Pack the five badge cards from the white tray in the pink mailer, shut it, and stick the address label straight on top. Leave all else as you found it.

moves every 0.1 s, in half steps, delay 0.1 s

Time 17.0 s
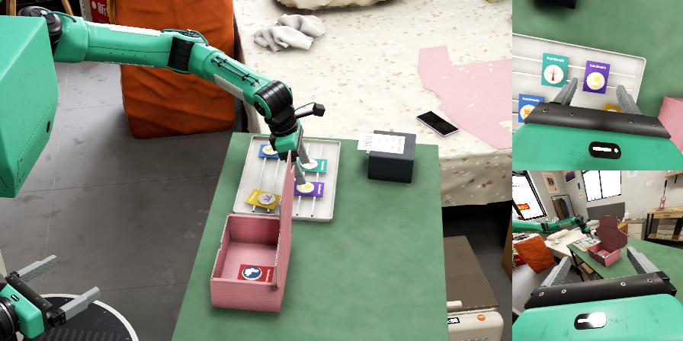C537 R418752512568507573573500432110e330812515 L524809662535594495486500401076e447766737

L510546500
L510546500
L506538499
L502528500
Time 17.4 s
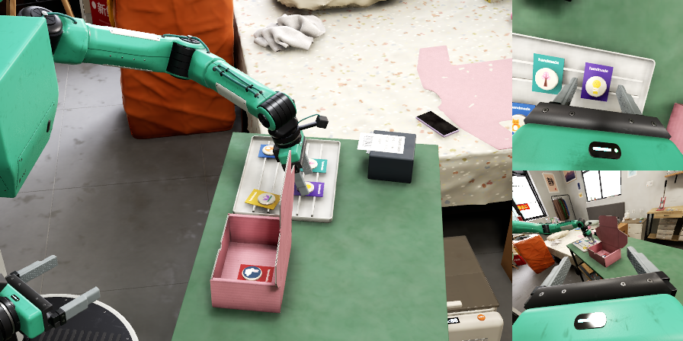C537 R418752512568507573573500432110e330812515 L526818662534594495486500401076e447769735

L500514502
hold
hold
hold
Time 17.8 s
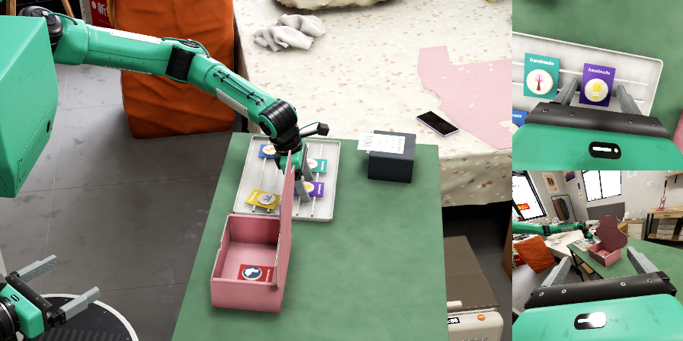C537 R418752512568507573573500432110e330812515 L527822662535594495486500401076e446771734

L498498502500500500477
hold
hold
hold
hold
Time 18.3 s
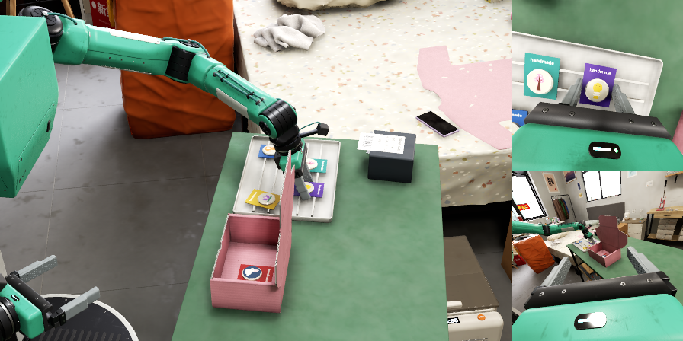C537 R418752512568507573573500432110e330812515 L527822662535594495486500401057e446771734

L500498500500500500494
hold
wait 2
L491468502500500500490
L482438498
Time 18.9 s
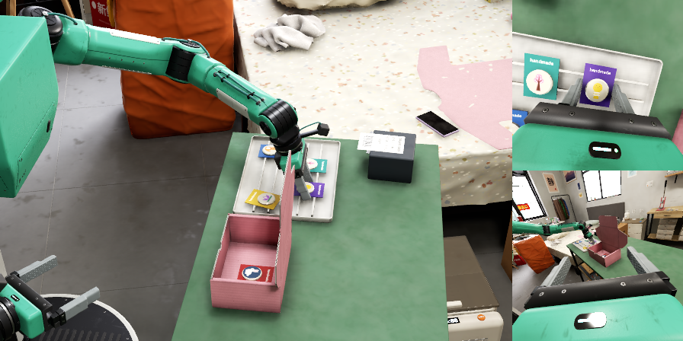C537 R418752512568507573573500432110e330812515 L527822662534594495486500401057e447771734

L467420483
L448422465
L436436444
L429456428500500502500
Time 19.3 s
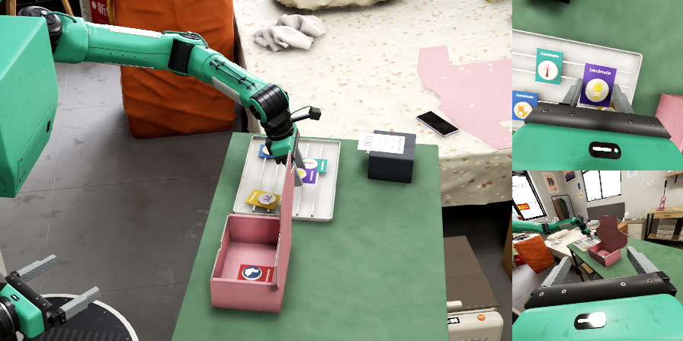C537 R418752512568507573573500432110e330812515 L520807658535594495486500401057e448766736

L431468418
L437472411500500502500
L447478405501500504500
L456482401
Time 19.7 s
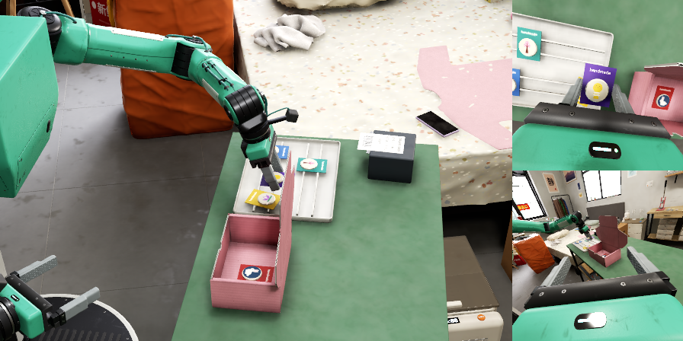C537 R418752512568507573573500432110e330812515 L505798637534594495486500401057e454766722

L465486396
L471486394
L473488394500502502500
L475492395
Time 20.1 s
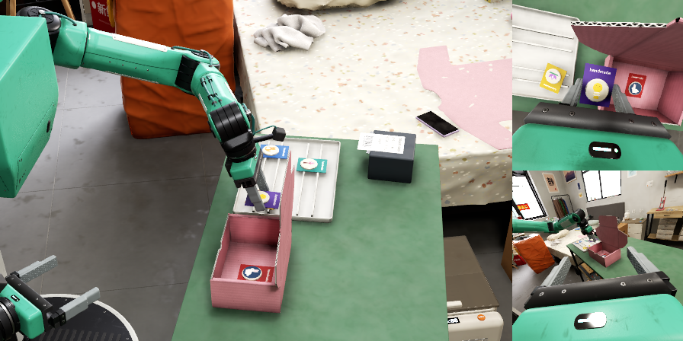C537 R418752512568507573573500432110e330812515 L498796617532595496486500401057e457765707

L475500397
L478516403500500502500
L486552430499500504500
L498584459499500504500
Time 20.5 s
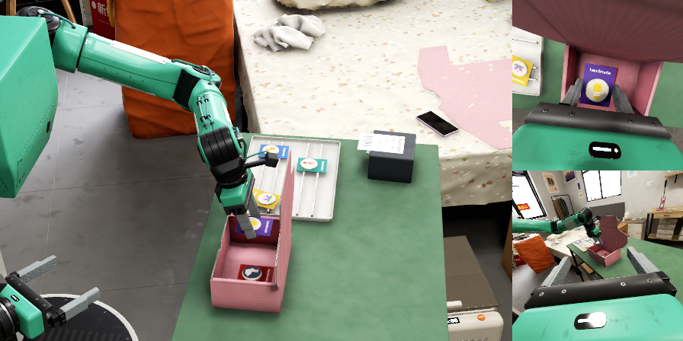C537 R418752512568507573573500432110e330812515 L494797594530595496485501401057e458764685

L504594482
L503584497500500502500
L502564502
L502544502
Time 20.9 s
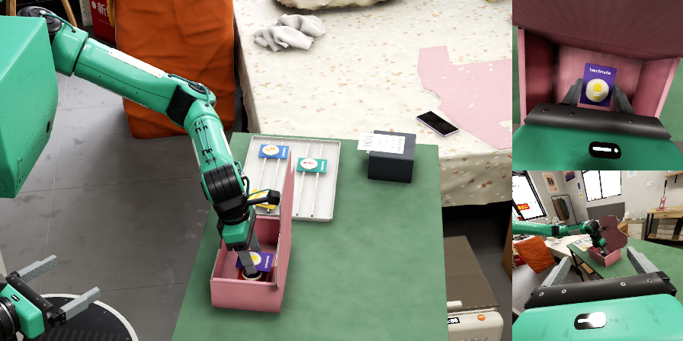C537 R418752512568507573573500432110e330812515 L494818588527596497486501401057e454773679

L500520502498502500500
hold
L499498504
hold
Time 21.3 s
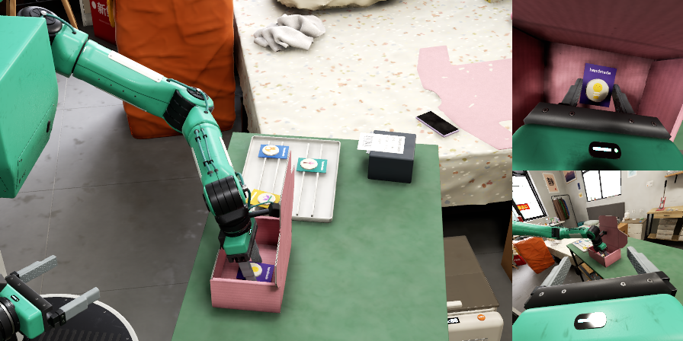C537 R418752512568507573573500432110e330812515 L494822588527596496485500401057e453774679

hold
hold
L500498502500498500519
hold
L498498502500500500500
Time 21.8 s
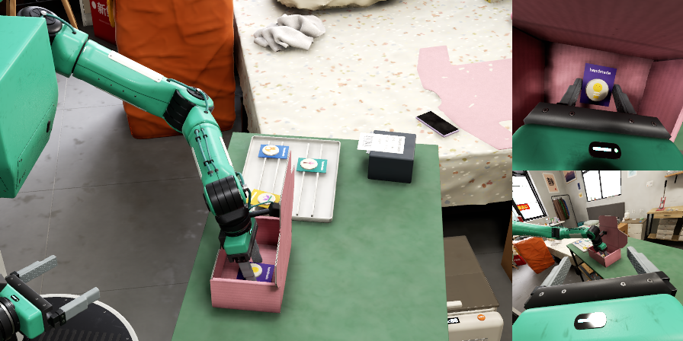C537 R418752512568507573573500432110e330812515 L495822588527596496485500401072e453774679

hold
hold
hold
L497470503
L496440507498500498500
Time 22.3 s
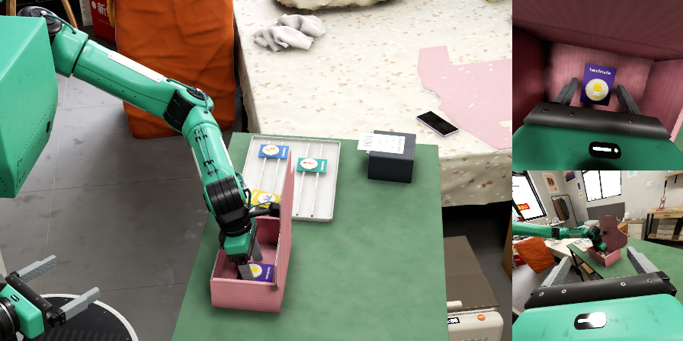C537 R418752512568507573573500432110e330812515 L495822588527596496485500401076e453774679

L496414511499500496500
L497404516
L503410535501500496500
L510428559
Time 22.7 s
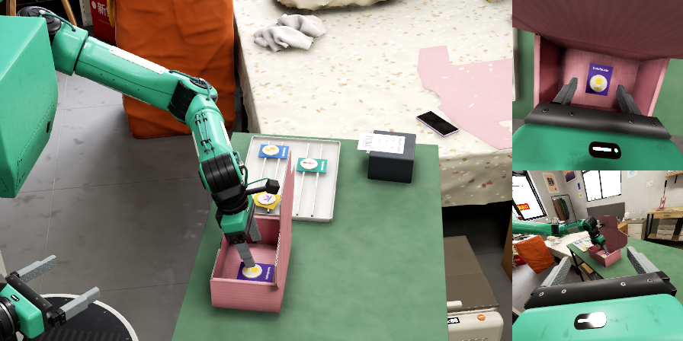C537 R418752512568507573573500432110e330812515 L494805590529596495485500401076e457768682

L517460583498500498500
L524488597
L528504602
L528504602
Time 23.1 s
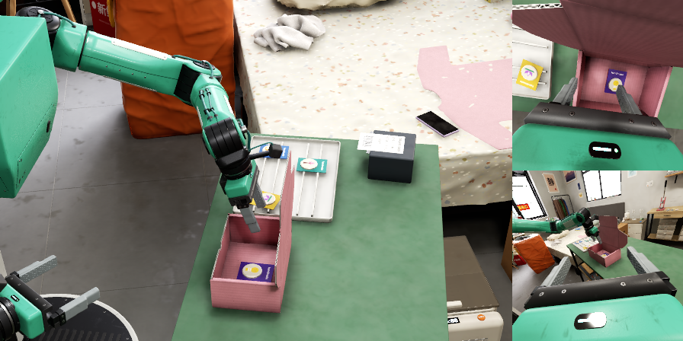C537 R418752512568507573573500432110e330812515 L497796606531595495485500401076e458764697

L528506602500498498500
L528506602
L530508600
L532510599
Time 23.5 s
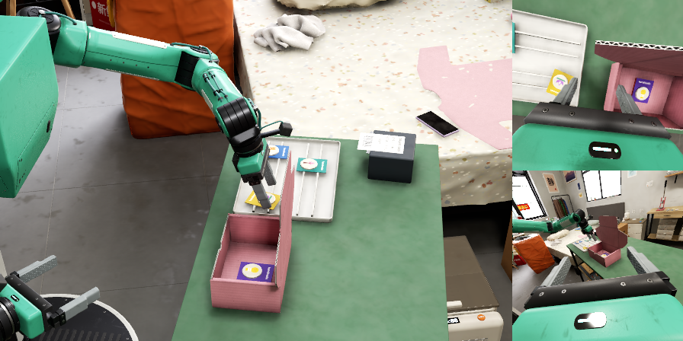C537 R418752512568507573573500432110e330812515 L504797628532594495486500401076e455765717

L535514597
L537516598500500498500
L537518596
L539520596
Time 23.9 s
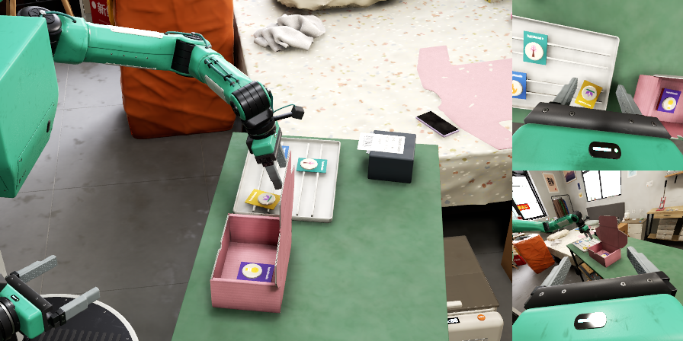C537 R418752512568507573573500432110e330812515 L511800649533594495486500401076e450764733

L541522595
L542522593500498498500
L540520592
L536520589498500498500
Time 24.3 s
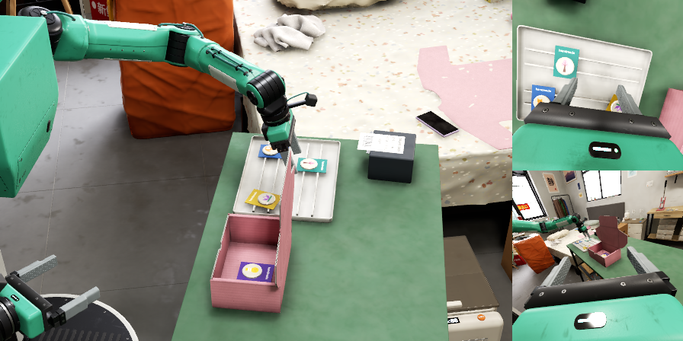C537 R418752512568507573573500432110e330812515 L520805670534594495486500401076e444764744

L529516574
L521510554500500498500
L511504527
L502500509
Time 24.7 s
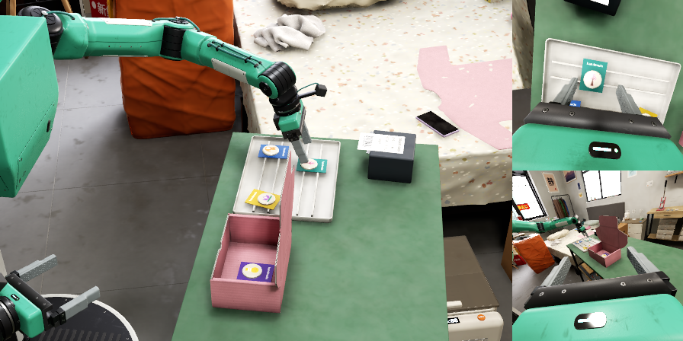C537 R418752512568507573573500432110e330812515 L527809686535594495486500401076e439763751

hold
hold
L506526499
L515552497
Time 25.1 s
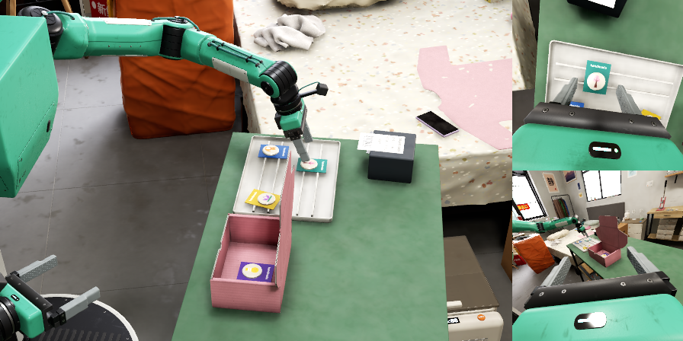C537 R418752512568507573573500432110e330812515 L528810687535594495486500401076e439763752

L513558497
L508542500
L502522500
hold
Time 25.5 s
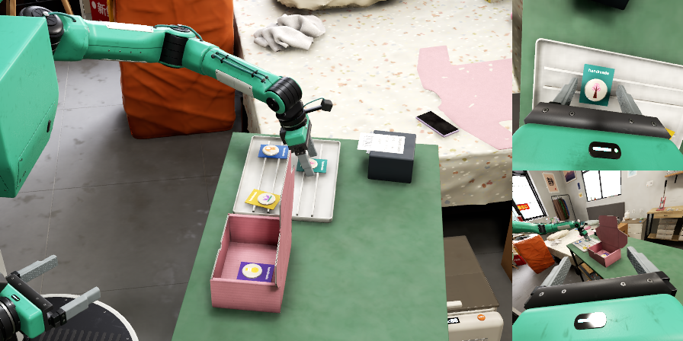C537 R418752512568507573573500432110e330812515 L531821686535594495486500401076e440767748

hold
hold
L500498502500500500477
hold
L498498502
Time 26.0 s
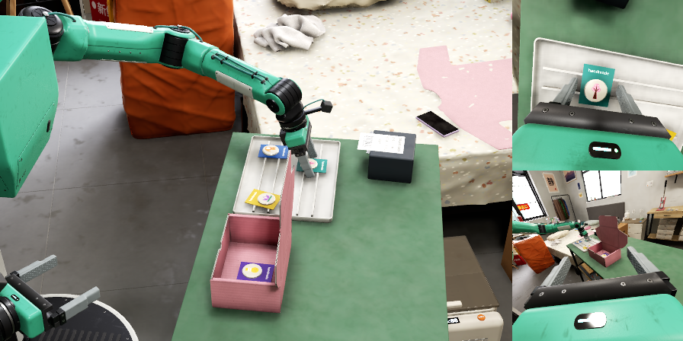C537 R418752512568507573573500432110e330812515 L531821686535594495486500401061e440767748

hold
hold
L498498502500500500494
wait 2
L494470501500500500490
L487440495
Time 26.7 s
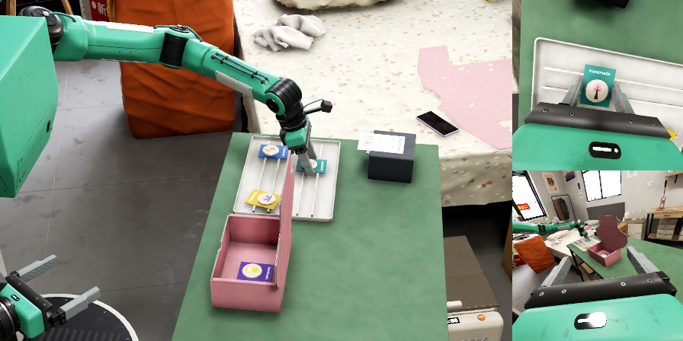C537 R418752512568507573573500432110e330812515 L531821686535594495486500401057e440767748

L474424476
L463426451
L458446426
L458468409
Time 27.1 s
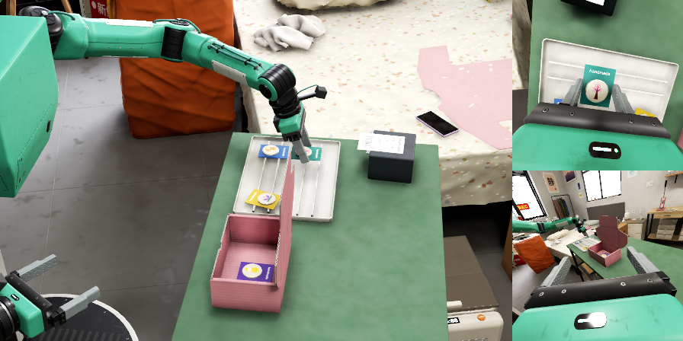C537 R418752512568507573573500432110e330812515 L525807681535594495486500401057e441763749

L457478405500500502500
L455480403
L455480403500500502500
L457480403
